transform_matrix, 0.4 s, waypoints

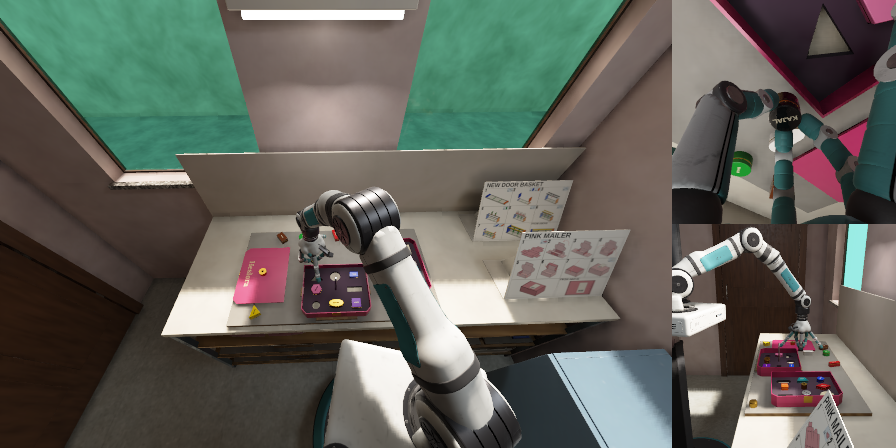R 516 402 91, 0 0 -100, -13 99 0, 25, tips 0 -21 147, 109 -36 132, 12 17 147, -12 16 147, -109 -36 132. Base. Camera 20 205 921, 64 13 -76, 20 -98 0
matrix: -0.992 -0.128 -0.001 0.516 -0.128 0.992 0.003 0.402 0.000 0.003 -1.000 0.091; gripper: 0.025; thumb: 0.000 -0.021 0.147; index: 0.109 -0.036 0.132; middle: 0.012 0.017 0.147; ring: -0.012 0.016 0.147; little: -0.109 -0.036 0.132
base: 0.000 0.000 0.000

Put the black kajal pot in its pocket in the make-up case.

matrix: -0.992 -0.128 0.001 0.400 -0.128 0.992 0.002 0.367 -0.001 0.002 -1.000 0.099; gripper: 0.011; thumb: 0.000 -0.018 0.146; index: 0.103 -0.034 0.137; middle: 0.010 0.014 0.145; ring: -0.010 0.014 0.146; little: -0.106 -0.034 0.136
